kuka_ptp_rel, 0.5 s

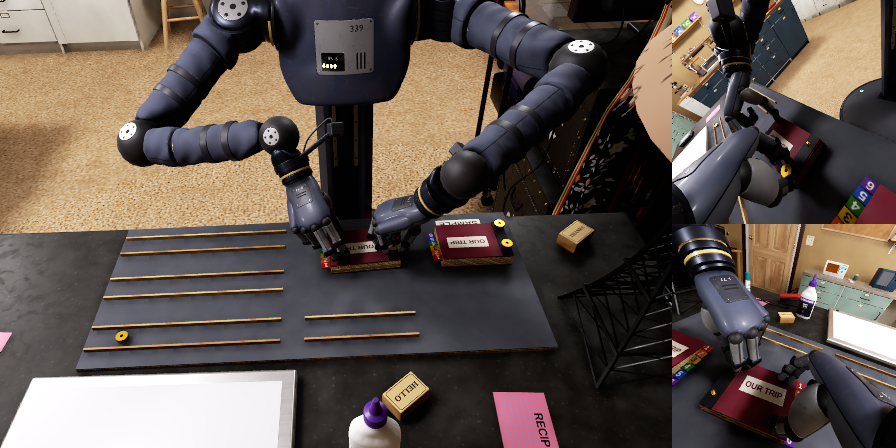R joints 53 39 -67 123 33 -71 83, 486 -27 812, 1 42 -91, 100 5 3, 47, tips 15 16 124, 24 78 125, 7 78 125, -10 40 66, -21 39 59. L joints 91 34 -102 86 126 -61 -69, 507 74 814, 0 0 -100, 32 95 0, 10, tips 16 -35 123, 24 -61 125, 5 -59 124, -10 -41 58, -21 -41 52. Torso joints 571. Base. Camera 1180 -25 1491, -74 -1 -68, 2 100 -4

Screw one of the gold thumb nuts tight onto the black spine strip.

R: PTP_REL {A1 0.07, A2 -0.04, A3 0.02, A4 0.02, A5 0.06, A6 -0.10, A7 0.01}
R: GRIP(49.0)
R: SET_middle({middle_x -1.0, middle_y 0.4, middle_z 0.1})
L: PTP_REL {A1 -1.56, A2 -18.19, A3 1.41, A4 -21.83, A5 -1.83, A6 -36.05, A7 -49.08}
L: GRIP(0.0)
L: SET_thumb({thumb_x -1.7, thumb_y 7.0, thumb_z 3.4})
L: SET_index({index_x 0.1, index_y -3.8, index_z 1.9})
L: SET_middle({middle_x 0.0, middle_y -4.3, middle_z 2.4})
L: SET_ring({ring_x -0.1, ring_y -1.1, ring_z -1.3})
L: SET_little({little_x -0.4, little_y -0.9, little_z -0.8})
